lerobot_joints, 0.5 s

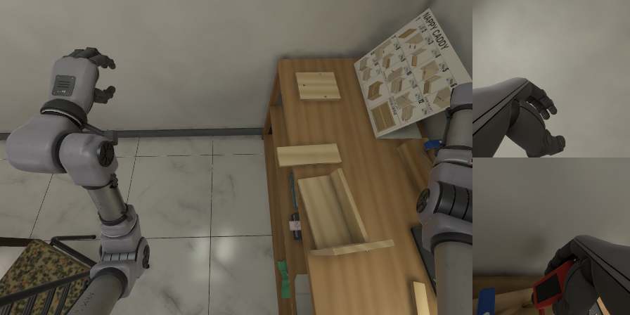R joints 55 35 38 -22 -100 88, 480 -712 987, -6 -4 -100, -53 -84 6, 31, tips -9 22 120, 22 61 123, 5 73 126, -13 77 122, -32 64 109. L joints 23 8 131 6 -69 0, 581 294 1170, 74 4 -68, -68 9 -73, 36, tips 15 -21 124, 23 -72 126, 5 -73 125, -13 -73 122, -34 -73 109. Torso joints 438. Base. Head 0 66. Camera 219 0 1528, 41 0 -91, 0 -100 0
{"right_j1.pos": 55.2, "right_j2.pos": 34.8, "right_j3.pos": 37.6, "right_j4.pos": -21.9, "right_j5.pos": -100.4, "right_j6.pos": 88.0, "right_grip.pos": 32, "right_thumb_x.pos": -9.2, "right_thumb_y.pos": 21.5, "right_thumb_z.pos": 119.9, "right_index_x.pos": 21.8, "right_index_y.pos": 61.1, "right_index_z.pos": 123.2, "right_middle_x.pos": 5.0, "right_middle_y.pos": 73.2, "right_middle_z.pos": 126.2, "right_ring_x.pos": -13.4, "right_ring_y.pos": 76.9, "right_ring_z.pos": 121.8, "right_little_x.pos": -31.6, "right_little_y.pos": 64.1, "right_little_z.pos": 109.5, "left_j1.pos": 23.1, "left_j2.pos": 8.3, "left_j3.pos": 130.6, "left_j4.pos": 5.5, "left_j5.pos": -69.1, "left_j6.pos": -0.3, "left_grip.pos": 38, "left_thumb_x.pos": 15.2, "left_thumb_y.pos": -21.2, "left_thumb_z.pos": 124.4, "left_index_x.pos": 22.8, "left_index_y.pos": -72.4, "left_index_z.pos": 125.6, "left_middle_x.pos": 5.0, "left_middle_y.pos": -72.6, "left_middle_z.pos": 125.2, "left_ring_x.pos": -13.1, "left_ring_y.pos": -72.9, "left_ring_z.pos": 121.9, "left_little_x.pos": -33.6, "left_little_y.pos": -73.3, "left_little_z.pos": 109.2, "t1.pos": 438.2, "forward.pos": 0.0, "left.pos": 0.0, "turn_left.pos": 0.0, "pan.pos": 0.0, "tilt.pos": 65.9}

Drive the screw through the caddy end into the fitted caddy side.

{"right_j1.pos": 55.9, "right_j2.pos": 34.6, "right_j3.pos": 35.6, "right_j4.pos": -21.9, "right_j5.pos": -99.8, "right_j6.pos": 87.9, "right_grip.pos": 16, "right_thumb_x.pos": 11.9, "right_thumb_y.pos": 66.0, "right_thumb_z.pos": 105.5, "right_index_x.pos": 19.8, "right_index_y.pos": 38.8, "right_index_z.pos": 111.6, "right_middle_x.pos": 6.0, "right_middle_y.pos": 55.3, "right_middle_z.pos": 120.1, "right_ring_x.pos": -11.5, "right_ring_y.pos": 69.3, "right_ring_z.pos": 121.0, "right_little_x.pos": -31.3, "right_little_y.pos": 64.7, "right_little_z.pos": 109.5, "left_j1.pos": 23.1, "left_j2.pos": 8.5, "left_j3.pos": 130.7, "left_j4.pos": 5.6, "left_j5.pos": -69.1, "left_j6.pos": -0.2, "left_grip.pos": 38, "left_thumb_x.pos": 14.8, "left_thumb_y.pos": -20.6, "left_thumb_z.pos": 124.1, "left_index_x.pos": 22.5, "left_index_y.pos": -72.4, "left_index_z.pos": 125.6, "left_middle_x.pos": 5.0, "left_middle_y.pos": -72.3, "left_middle_z.pos": 125.1, "left_ring_x.pos": -13.2, "left_ring_y.pos": -72.6, "left_ring_z.pos": 121.9, "left_little_x.pos": -33.2, "left_little_y.pos": -73.2, "left_little_z.pos": 109.2, "t1.pos": 438.2, "forward.pos": 0.1, "left.pos": 0.0, "turn_left.pos": 0.0, "pan.pos": 0.0, "tilt.pos": 65.9}
